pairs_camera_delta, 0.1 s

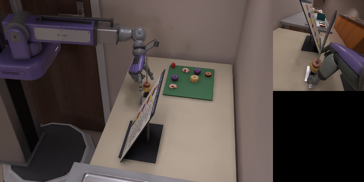R 46 -37 1495, 38 84 39, -50 55 -68, 59, tips 15 -7 123, 15 101 119, 6 34 84, -8 31 75, -18 31 67. Base. Camera 1030, -3 -78 -63

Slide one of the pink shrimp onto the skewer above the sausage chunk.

position x=+0 y=+0 z=+0 grip=+6 thumb thumb_x=+0 thumb_y=-4 thumb_z=+0 index index_x=+0 index_y=+3 index_z=-1 middle middle_x=+0 middle_y=+2 middle_z=+3 ring ring_x=+0 ring_y=+0 ring_z=+2 little little_x=+0 little_y=+0 little_z=+2 | base forward=+0 left=+0 turn_left=+0.0
